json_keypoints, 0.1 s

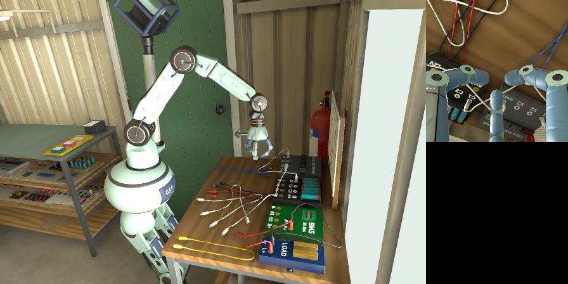R 487 115 135, -2 -8 -100, 3 100 -9, 24, tips 0 -20 133, 17 10 133, -17 10 133. Base. Camera 714 -1019 711, -33 86 -39, 94 32 -9
{"arm": {"points": [489.8, 124.9, 254.9, 486.5, 92.6, 137.3, 487.9, 136.7, 133.5], "thumb": [0.0, -20.3, 133.1], "index": [17.3, 10.1, 132.8], "middle": [-17.5, 9.8, 132.7]}, "base": [0.0, 0.0, 0.000]}

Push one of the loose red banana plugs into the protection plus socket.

{"arm": {"points": [475.8, 114.4, 255.6, 465.5, 83.9, 137.8, 479.6, 126.2, 134.1], "thumb": [0.0, -20.8, 133.3], "index": [17.4, 10.2, 132.9], "middle": [-17.6, 10.4, 132.7]}, "base": [-0.2, -0.2, 0.000]}
